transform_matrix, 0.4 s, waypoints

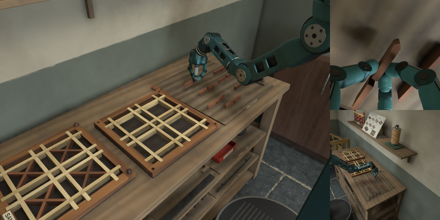R 631 -151 62, 0 0 -100, -100 -1 0, 6, tips 0 -19 153, 7 4 152, -7 4 151. Base. Camera -98 803 745, 57 -56 -60, -70 -71 0
matrix: 0.010 -1.000 0.002 0.631 -1.000 -0.010 0.003 -0.151 -0.003 -0.002 -1.000 0.062; gripper: 0.006; thumb: 0.000 -0.019 0.153; index: 0.007 0.004 0.152; middle: -0.007 0.004 0.151
base: 0.000 0.000 0.000

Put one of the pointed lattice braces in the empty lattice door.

matrix: 0.009 -1.000 0.000 0.631 -1.000 -0.009 0.005 -0.150 -0.005 0.000 -1.000 0.070; gripper: 0.000; thumb: 0.000 -0.012 0.151; index: 0.002 0.002 0.149; middle: -0.001 0.000 0.148
